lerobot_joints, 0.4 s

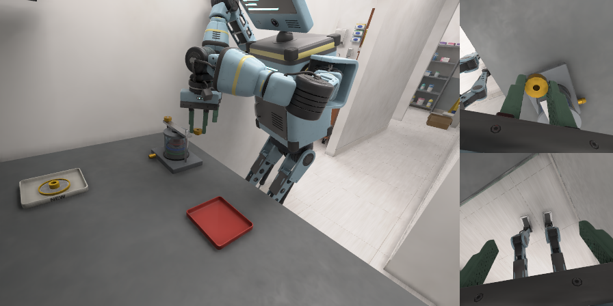R joints 159 -4 -147 122 -40 28 -115, 358 -71 117, 0 0 -100, 0 -100 0, 110. L joints 108 42 -81 94 89 -99 123, 519 231 181, 0 1 -100, 94 -33 0, 29. Torso joints 466. Base. Camera 748 882 461, -43 -78 -46, -90 42 12
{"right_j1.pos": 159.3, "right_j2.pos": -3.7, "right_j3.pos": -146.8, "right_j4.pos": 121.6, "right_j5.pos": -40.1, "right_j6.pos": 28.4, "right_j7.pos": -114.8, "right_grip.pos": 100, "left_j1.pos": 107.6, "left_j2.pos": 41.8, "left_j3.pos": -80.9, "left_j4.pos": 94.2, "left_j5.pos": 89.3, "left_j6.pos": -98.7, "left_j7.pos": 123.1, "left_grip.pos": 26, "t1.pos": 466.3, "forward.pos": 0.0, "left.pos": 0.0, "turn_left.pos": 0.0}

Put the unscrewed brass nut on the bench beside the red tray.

{"right_j1.pos": 159.9, "right_j2.pos": -3.5, "right_j3.pos": -146.6, "right_j4.pos": 121.8, "right_j5.pos": -40.0, "right_j6.pos": 28.6, "right_j7.pos": -114.7, "right_grip.pos": 100, "left_j1.pos": 104.4, "left_j2.pos": 55.6, "left_j3.pos": -81.6, "left_j4.pos": 99.4, "left_j5.pos": 87.8, "left_j6.pos": -95.4, "left_j7.pos": 78.5, "left_grip.pos": 0, "t1.pos": 464.8, "forward.pos": 0.0, "left.pos": 0.0, "turn_left.pos": 0.0}
